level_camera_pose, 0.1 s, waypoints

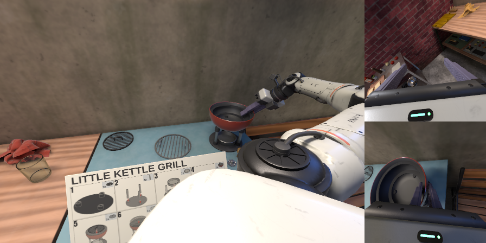R 329 372 669, -44 78 44, 90 39 20, 18. L -331 94 -517, -87 50 4, 25 37 89, 128. Base. Head -65 32. Camera 529, 0 53 85, 100 0 0
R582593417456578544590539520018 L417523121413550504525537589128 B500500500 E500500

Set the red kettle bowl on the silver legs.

R582593417456578544590539521036 E503500
